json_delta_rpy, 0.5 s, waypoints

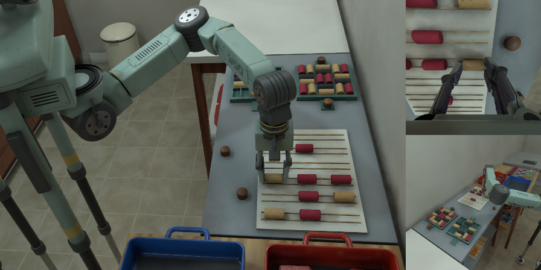R 634 -230 44, 0 0 -100, -93 36 0, 45. Base. Camera 372 -874 795, 12 74 -66, 96 -25 -11

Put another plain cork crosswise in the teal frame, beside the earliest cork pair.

{"arm": {"position": {"x": 18.7, "y": 48.4, "z": 49.3}, "rotation": {"roll": -0.1, "pitch": -0.1, "yaw": 13.7}, "grip": 0.33}, "base": {"forward": -0.1, "left": -0.1, "turn_left": 0.0}}
